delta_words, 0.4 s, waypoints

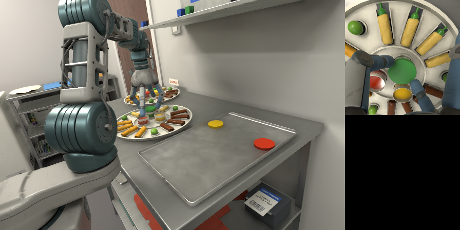R -137 259 794, 0 100 0, 100 0 -8, 49, tips 0 -33 157, 120 0 142, 0 35 157, -117 0 144. Base. Camera 320, -5 37 93, 99 14 0

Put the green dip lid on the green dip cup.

R right 1 down 3 near 1 cw 1 close 15t500501499i500500500m500497500r500500500 B500500500
